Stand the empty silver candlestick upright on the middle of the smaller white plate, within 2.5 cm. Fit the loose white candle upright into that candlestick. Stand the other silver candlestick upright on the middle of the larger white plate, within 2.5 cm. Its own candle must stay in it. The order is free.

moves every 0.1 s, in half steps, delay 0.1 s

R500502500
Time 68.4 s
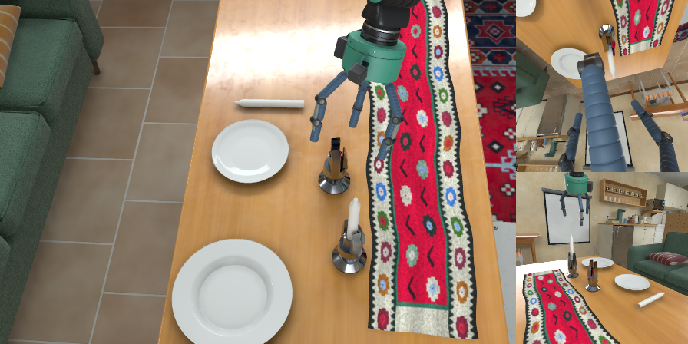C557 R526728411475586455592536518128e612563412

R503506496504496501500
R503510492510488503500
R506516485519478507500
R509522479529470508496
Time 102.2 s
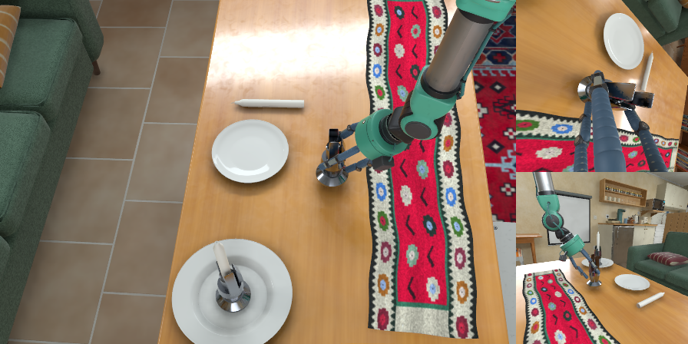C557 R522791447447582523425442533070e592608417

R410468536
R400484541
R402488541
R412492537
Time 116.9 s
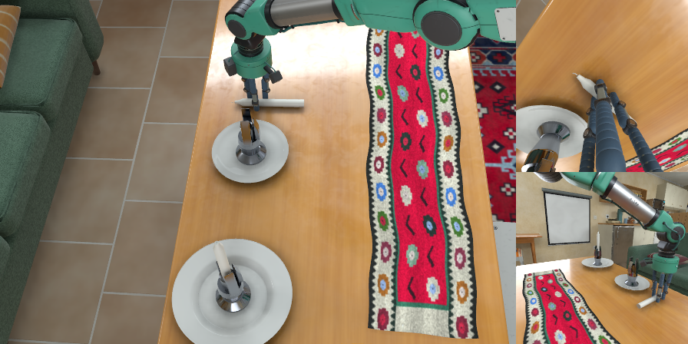C557 R476815511500600500509500600032e573687449

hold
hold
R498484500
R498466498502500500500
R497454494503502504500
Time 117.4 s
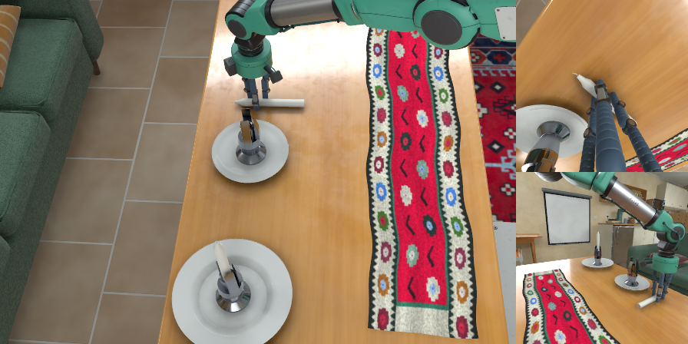C557 R476814511500600500509500600031e573685449

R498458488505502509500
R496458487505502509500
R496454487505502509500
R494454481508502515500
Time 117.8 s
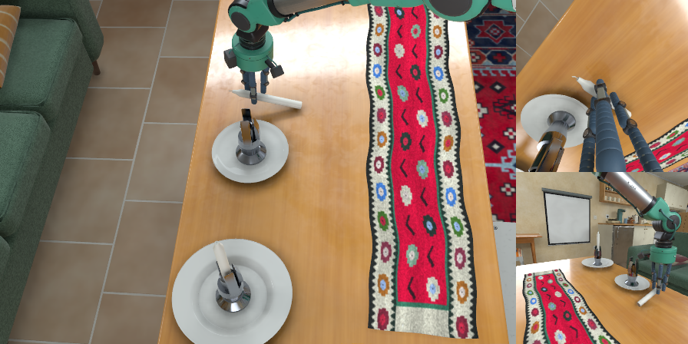C557 R475804509494600504511497599033e573667447

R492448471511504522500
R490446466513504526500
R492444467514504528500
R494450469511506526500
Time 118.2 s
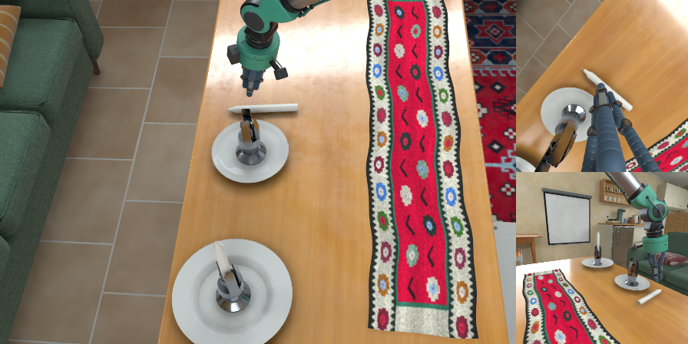C557 R473793504479597512514490599004e576645442

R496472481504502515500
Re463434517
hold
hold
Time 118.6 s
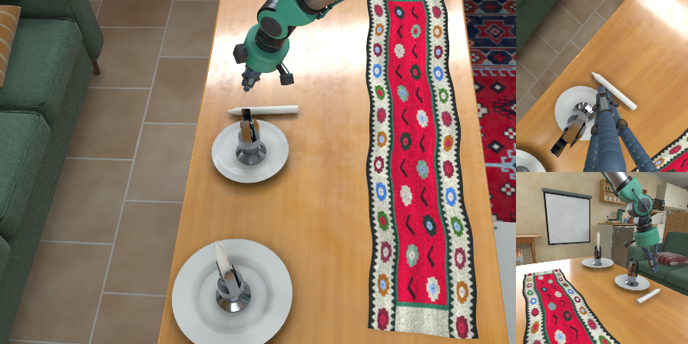C557 R473786500467593518517487598002e580635437

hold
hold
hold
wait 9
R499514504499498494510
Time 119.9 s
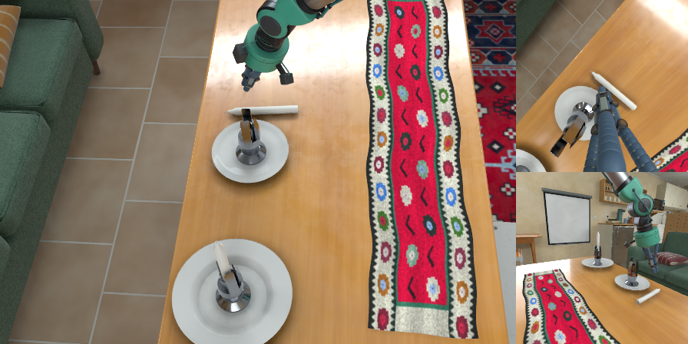C557 R472786500468593518517487598002e580635438

R499528508496496487524
R496540512492492481500
R496542514491490477500
R496542514491492477529
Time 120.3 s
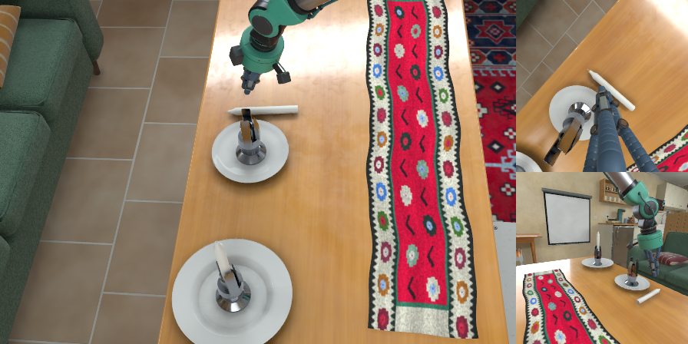C557 R472791501475596514513489599012e577642440

R498538512491492479500
R499530510492492483500
R499530508492494485505
R499526506492496485500
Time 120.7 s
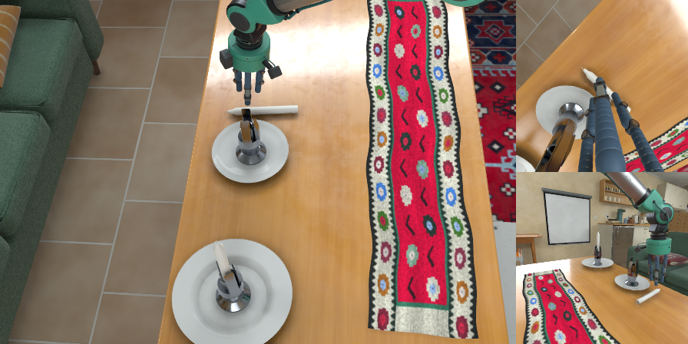C557 R472799504491599505505495600041e572659444

R497522506494496487500
R499514504497496494500e506560497
Re506528497
R500502500
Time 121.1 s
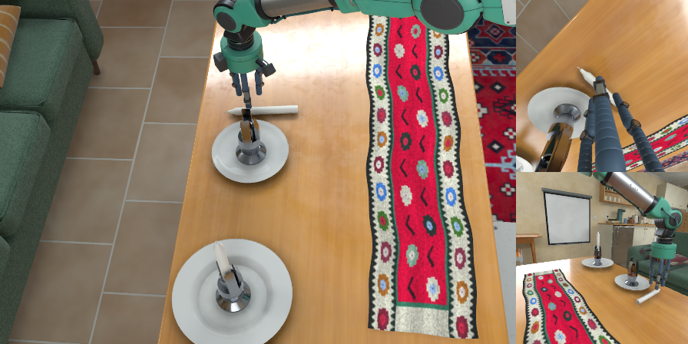C557 R471803505500600500502500600046e570676445

hold
R500504500
R500516500
R500532500
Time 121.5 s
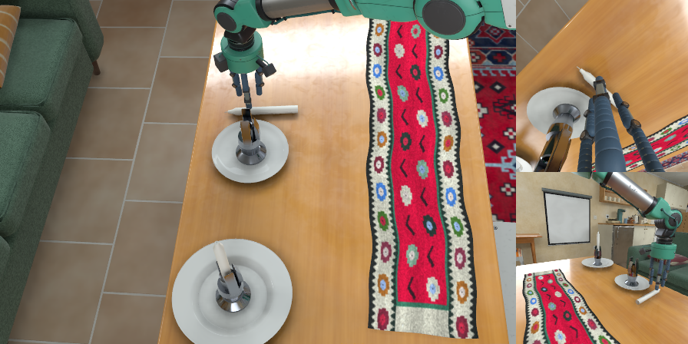C557 R472803505500600500501500600046e571676445

R500542500
R500542500
R498538500
R498534500
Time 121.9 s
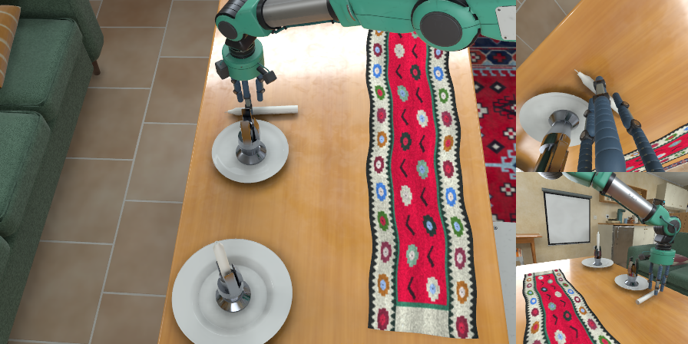C557 R472810505500600500501500600046e571684445

R500520500
Re491480507
R500502502
R500502502500500500460
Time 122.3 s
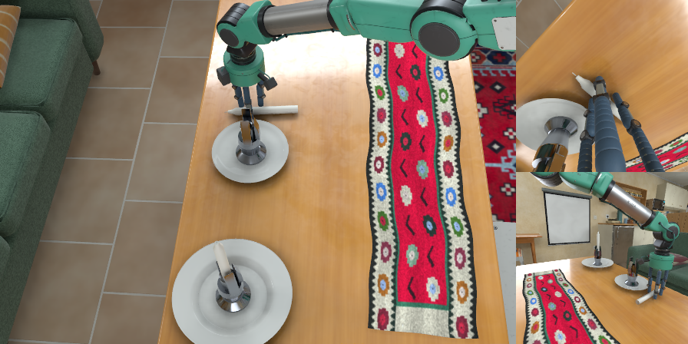C557 R472815505500600500501500600046e571688445

R498502500500500500460
R498500500500500500460
Re498484502
R500502500500500500460
